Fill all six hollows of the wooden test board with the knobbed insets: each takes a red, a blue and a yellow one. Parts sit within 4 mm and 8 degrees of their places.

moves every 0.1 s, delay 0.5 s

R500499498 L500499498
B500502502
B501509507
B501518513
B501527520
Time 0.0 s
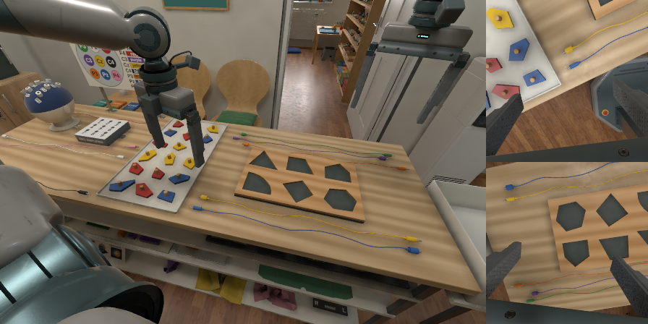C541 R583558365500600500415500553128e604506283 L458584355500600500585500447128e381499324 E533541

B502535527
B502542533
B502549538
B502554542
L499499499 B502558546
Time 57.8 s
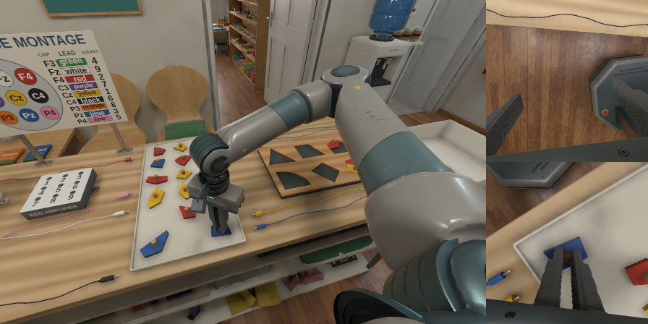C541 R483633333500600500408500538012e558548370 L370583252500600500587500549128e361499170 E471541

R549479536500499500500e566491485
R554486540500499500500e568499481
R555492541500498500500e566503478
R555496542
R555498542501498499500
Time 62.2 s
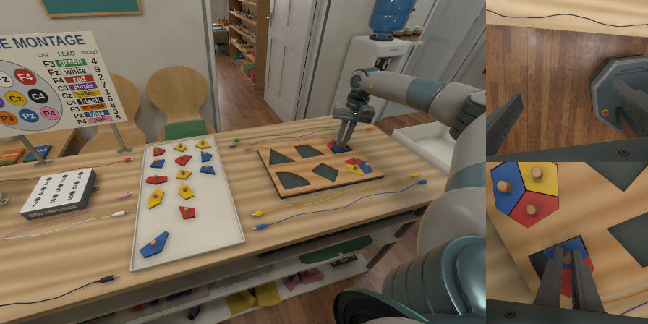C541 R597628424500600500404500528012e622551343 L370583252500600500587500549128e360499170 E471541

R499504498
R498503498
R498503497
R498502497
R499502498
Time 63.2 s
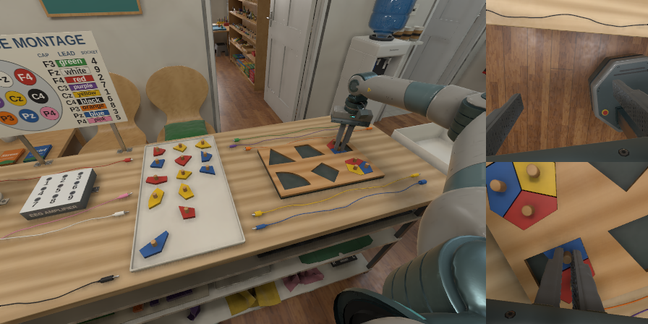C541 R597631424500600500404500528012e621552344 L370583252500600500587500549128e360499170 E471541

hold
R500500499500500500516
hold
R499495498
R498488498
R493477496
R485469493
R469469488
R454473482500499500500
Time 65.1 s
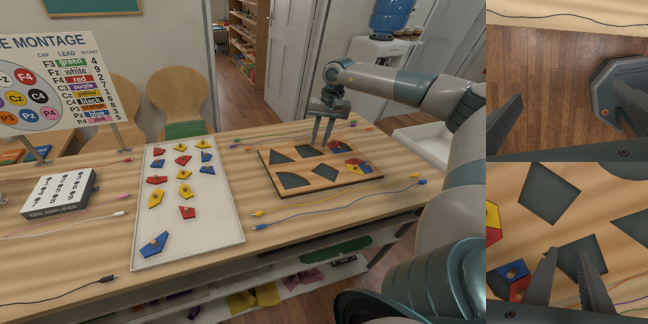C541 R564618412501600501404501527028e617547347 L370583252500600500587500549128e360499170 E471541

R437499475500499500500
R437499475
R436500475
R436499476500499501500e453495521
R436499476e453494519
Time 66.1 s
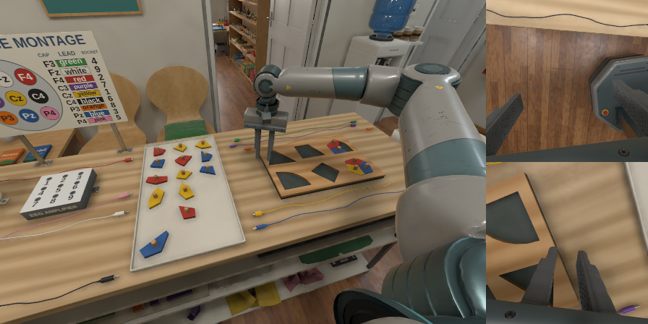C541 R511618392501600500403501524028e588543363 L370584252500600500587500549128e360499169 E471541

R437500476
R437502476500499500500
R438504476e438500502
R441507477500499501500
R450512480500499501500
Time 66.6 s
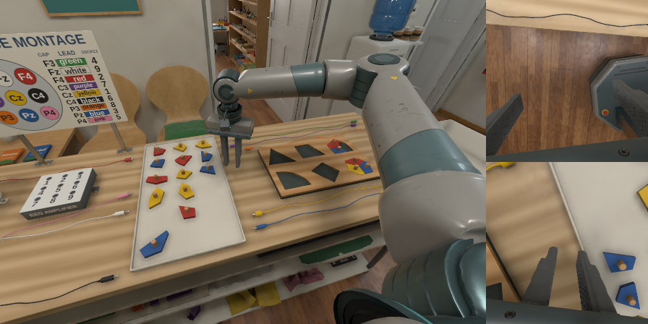C541 R484618382500600500403500523028e565541369 L370583252500600500587500549128e361499169 E471541

R462516485
R477516491
R489513495
R496508498
hold
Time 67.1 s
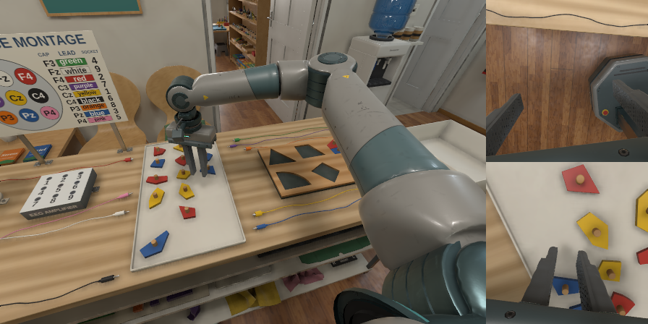C541 R459620372501600500402501522028e541542370 L370584252500600500587500549128e361499169 E471541

hold
hold
hold
hold
R502499500
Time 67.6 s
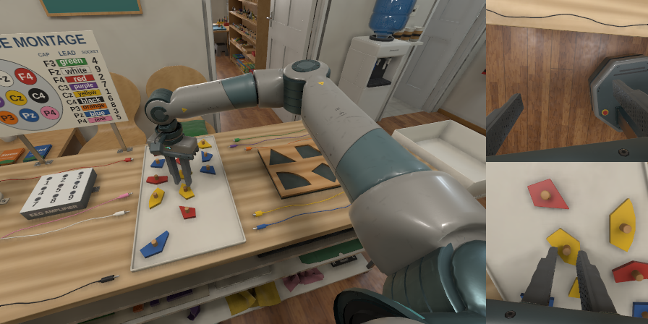C541 R450625369500600500402500521028e534545369 L370584252500600500587500549128e361499169 E471541

R503500500
R504500501
hold
R502499500
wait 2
R501505499
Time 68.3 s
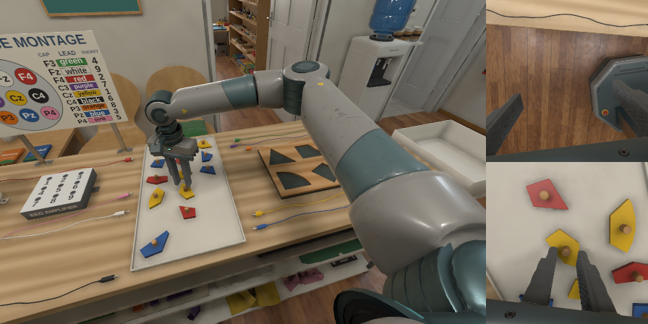C541 R450626369500600500402500521028e535545369 L370584252500600500587500549128e361499169 E471541

R501512499
R501517499
R501516500
R501512500
R501508499
hold
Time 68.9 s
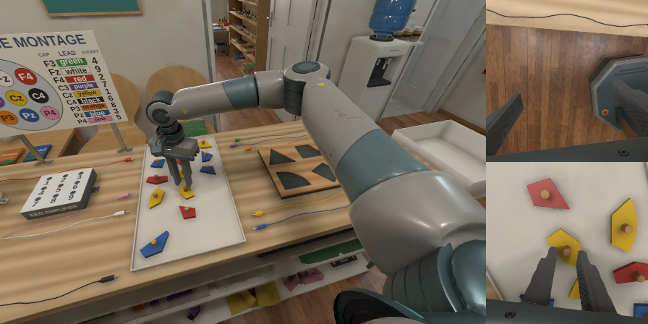C541 R451628369500600500402500521028e535546369 L370584252500600500587500549128e361499169 E471541

hold
hold
R501499500500500500479
hold
hold
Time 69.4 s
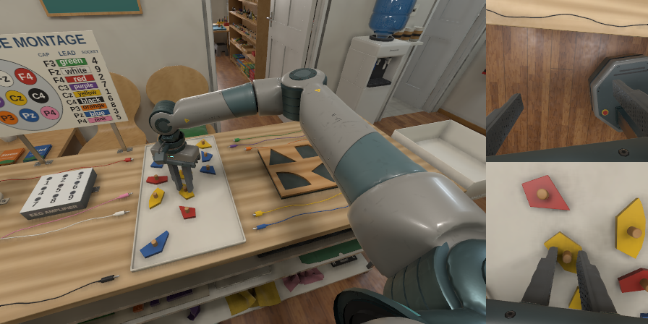C541 R450633369500600500402500521028e534549369 L370584252500600500587500549128e361499169 E471541

hold
hold
R502494500
R503488500
R508477502
R516469505500501500500
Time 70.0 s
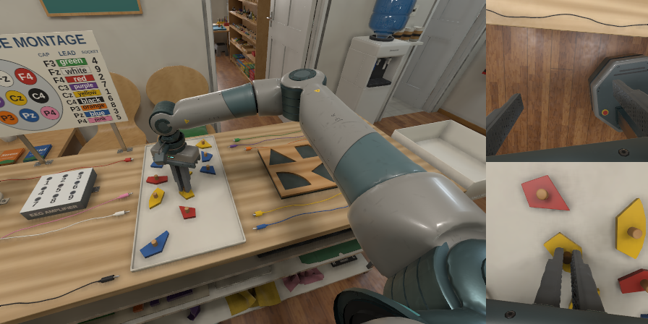C541 R450633369500600500402500521012e534549369 L370584252500600500587500549128e361499169 E471541

R531467511500502500500e530479501
R546470517500503500500
R557478521500503500500
R562485523499503500500
R564492524499504500500
R565496523500504499500
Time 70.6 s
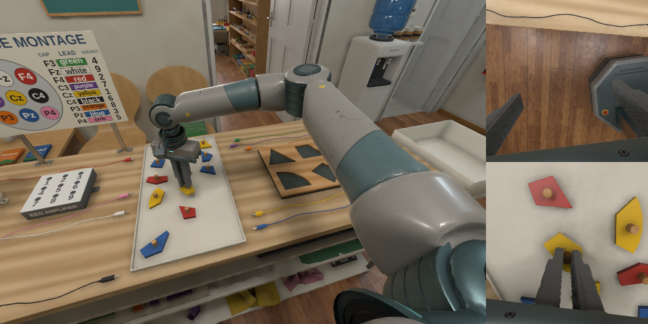C541 R453625370500600500402500522012e539544370 L370584252500600500587500549128e361499169 E471541

R565499523500504499500e556501492
R565499523500504499500e553501490
R565499524500503500500e554502487
R565500524500503500500e552504485
R565499524500504500500e548504484
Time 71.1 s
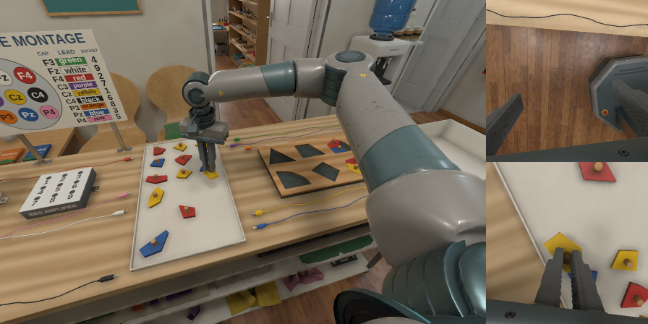C541 R477617380499600500404499526012e564541369 L370583252500600500587500549128e361499169 E471541

R565499524500504499500
R565499523500504499500
R565499523500503499500
R565499524500504500500
R564499524501504500500
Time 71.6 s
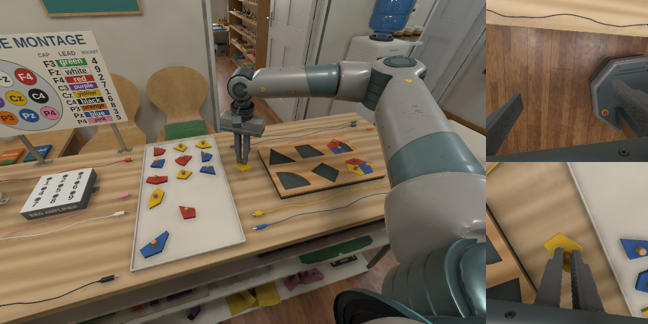C541 R503618390499600500405499531012e587542364 L370584252500600500587500549128e360499169 E471541

R564499524501504500500e530503482
R564499523501503499500e529502481
R564499523500503499500e524501483
R565499523500504499500
R564499524
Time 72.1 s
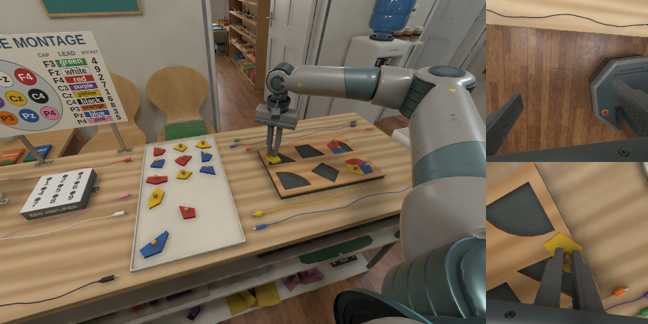C541 R530618401500600499407500536012e604545356 L370584252500600500587500549128e360499169 E471541

R565499524501504499500
R564499523501504499500
R564500523501504499500
R564500523500504500500
R564502523500503500500
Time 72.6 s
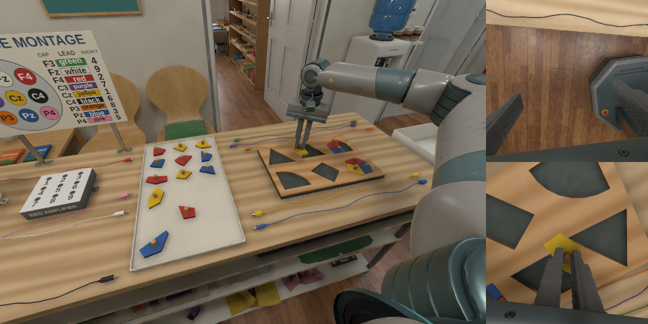C541 R557617411500600500409500541012e615546348 L370583252500600500587500549128e360499169 E471541

R563505523501503499500e499501501
R559510522501503499500e495501504
R549515518
R536519513501502499500
R521519508
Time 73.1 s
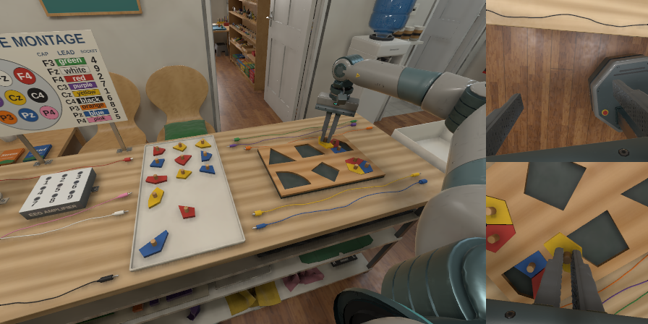C541 R586618423499600499411500546012e620548345 L370583252500600500587500549128e360499169 E471541

R510515504
R504509501
R501503499
hold
hold
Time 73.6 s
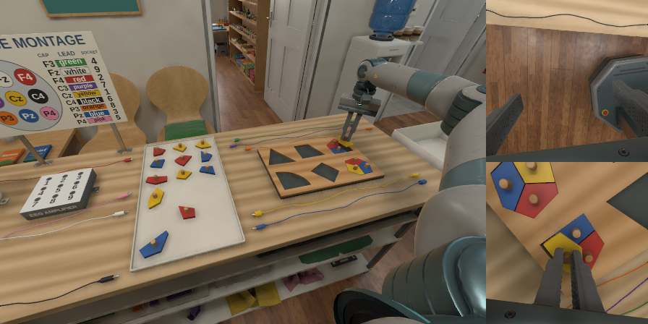C541 R605624430499600499413500549012e617550347 L370583252500600500587500549128e360499169 E471541

hold
hold
hold
R498498498
hold
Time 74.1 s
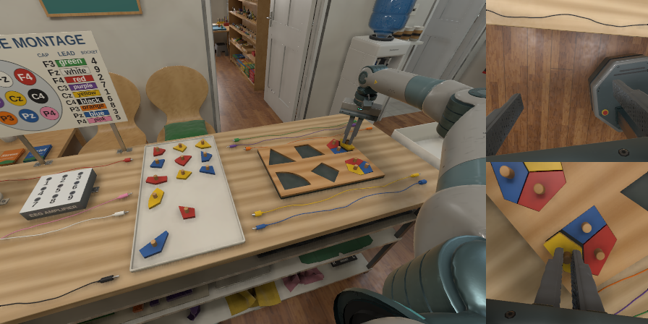C541 R606628431500600500413500549012e617551347 L370583252500600500587500549128e360499169 E471541

R498498498
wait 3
R500499499
R499500500
R499502500500499500500
R499503500
R500504499
R500504499
R500505499
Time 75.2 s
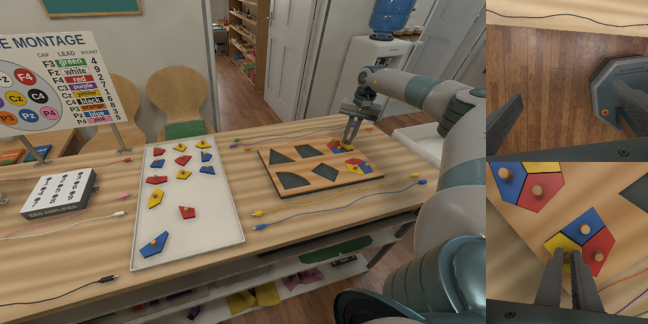C541 R606628431500600500413500549012e617551347 L370583252500600500587500549128e360499169 E471541

R499505499
R499505499
hold
hold
hold
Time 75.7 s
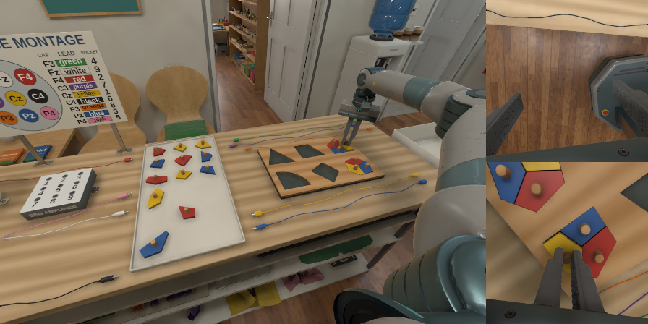C541 R606630431500600500413500549012e617552347 L370583252500600500587500549128e360499169 E471541

R500500499500500500516
hold
R500495499
R499488498
R493477498
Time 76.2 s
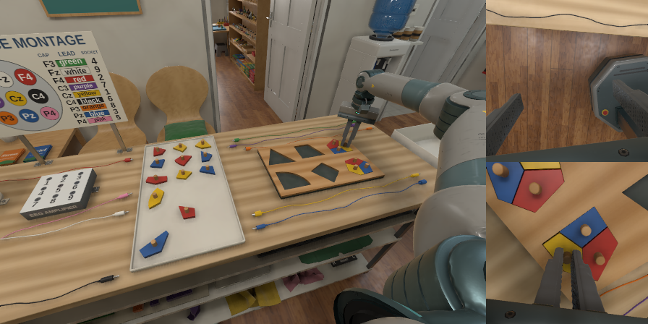C541 R606631431500600500413500549012e617552348 L370584252500600500587500549128e360499170 E471541

R484469497
R467468495
R451472493500499500500
R439481492500498500500
R434487491e486491510
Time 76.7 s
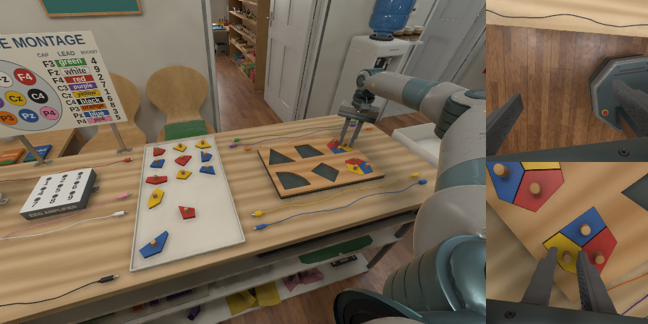C541 R604627431500600500413500549028e617551347 L370583252500600500587500549128e360499169 E471541

R433493491500498500500
R433496491
R432498491
R432499491500499501500
R432499491500498501500
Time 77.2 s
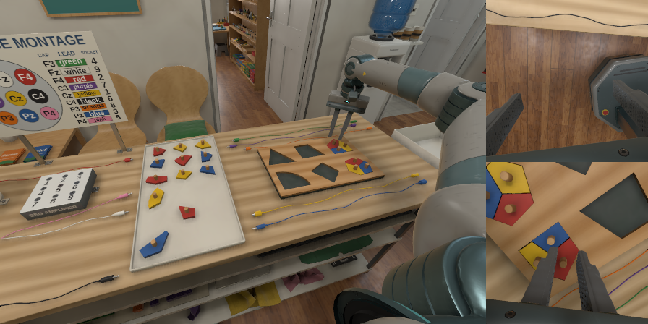C541 R586619429500600500412500547028e615548349 L370583252500600500587500549128e360499170 E471541

R432499491
R433499491e464495520
R433499491500498501500e461493520
R433498491e460495519
R432498491e455497520
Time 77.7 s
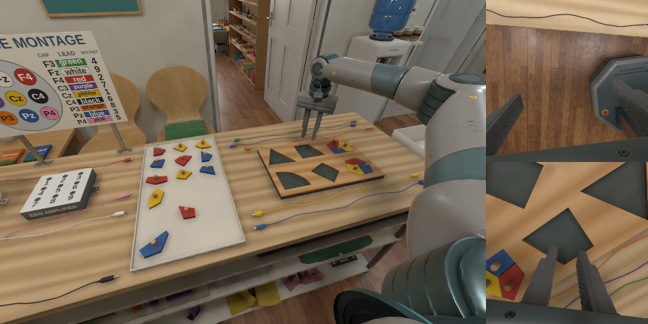C541 R557618425501600501411500546028e606546355 L370584252500600500587500549128e360499169 E471541

R432498491500499500500
R433500491500498500500
R433500491
R433499491500498501500
R432498491
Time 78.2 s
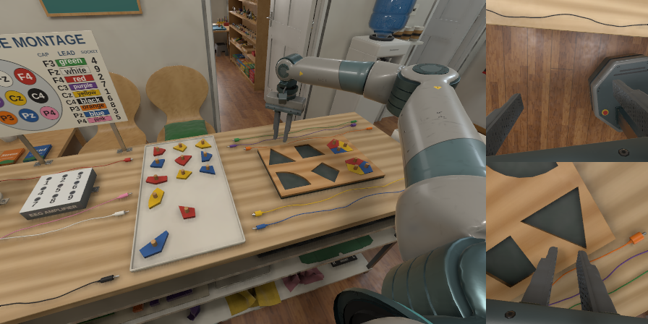C541 R526618421500600500410500544028e590544362 L370584252500600500587500549128e360499169 E471541

R433498491
R433499491500498500500e440499507
R433500491e438498504
R433499492
R433499492501499501500
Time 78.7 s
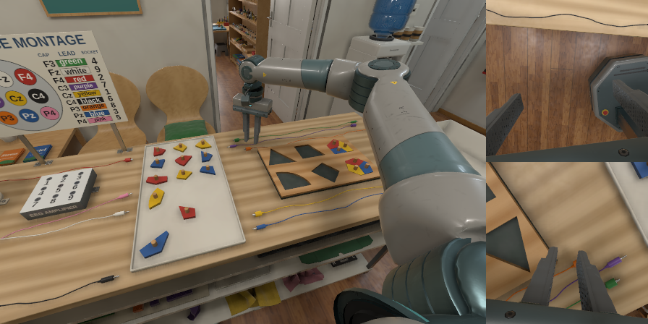C541 R501618418500600500409500542028e570544368 L370584252500600500587500549128e361499169 E471541

R433500491501498501500
R433501491
R434504492
R437507492500499500500
R447513493
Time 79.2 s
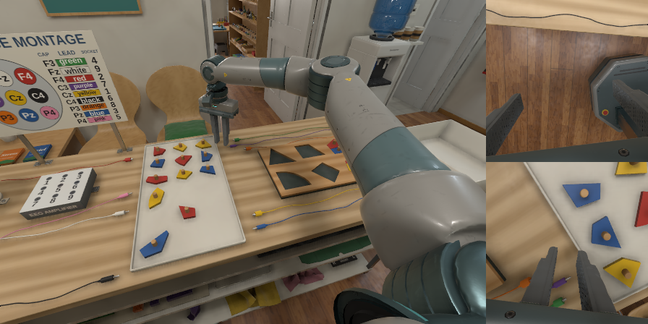C541 R470618414501600500408501540028e544543370 L370583252500600500587500549128e361499169 E471541

R459515494
R476516496501499501500
R489513498
R497508500
hold
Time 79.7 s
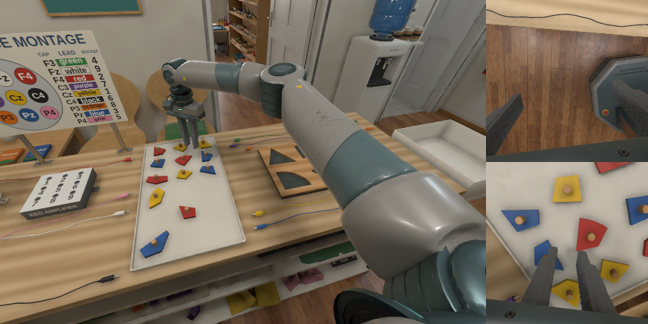C541 R445620411501600499408501538028e516547364 L370583252500600500587500549128e361499169 E471541

R501501499
hold
hold
hold
hold
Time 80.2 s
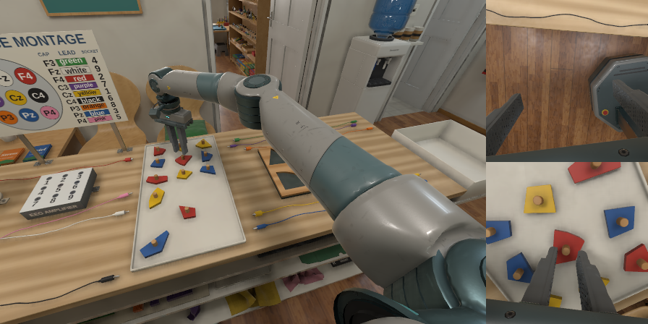C541 R438625410500600500407500538028e509551362 L370583252500600500587500549128e361499169 E471541

hold
R503499499
hold
hold
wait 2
R502506499
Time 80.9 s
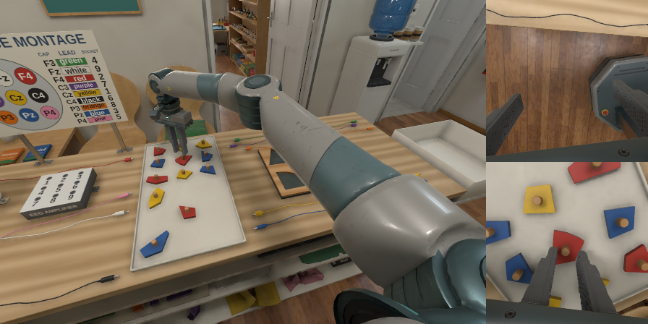C541 R439626410500600500407500538028e509551362 L370583252500600500587500549128e361499169 E471541

R502513499
R503517499
R502516499
R502512499
R501508499
hold
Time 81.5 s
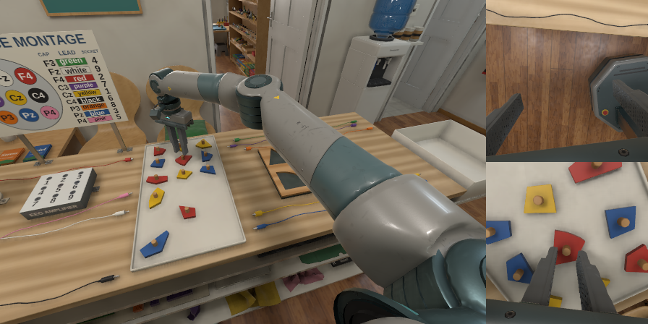C541 R439626410500600500407500537028e510552362 L370583252500600500587500549128e361499169 E471541

R502501499500500500479
hold
R502499499
hold
hold
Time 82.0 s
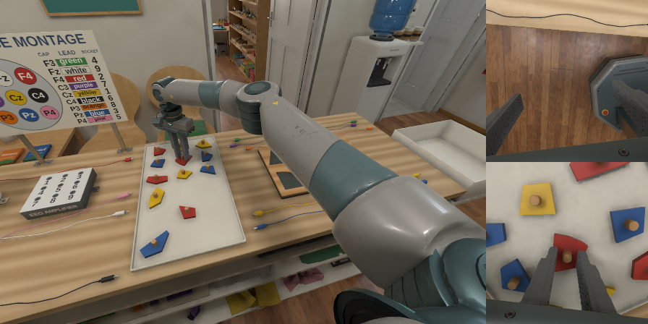C541 R439632410500600500407500538028e509555362 L370583252500600500587500549128e361499169 E471541

R501495499
R502490499500501500500
R505481498500504500500
R510473497500509500500
R522469494500518500500
R533470491500527500500
R543476488500534500500
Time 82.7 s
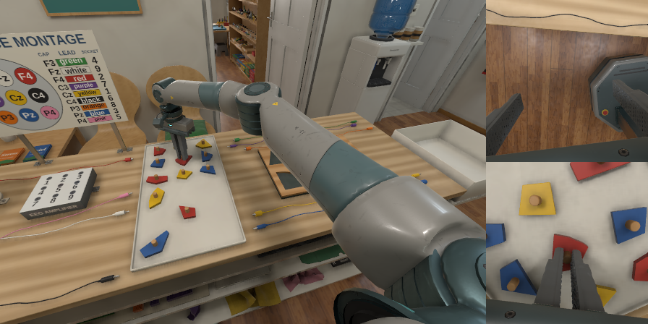C541 R439632410500600500407500538012e510554362 L370583252500600500587500549128e361499169 E471541

R549482486499537500500e558481511
R551489485499539500500
R553493485499539500500
R552496485499539500500
R553498485499539500500
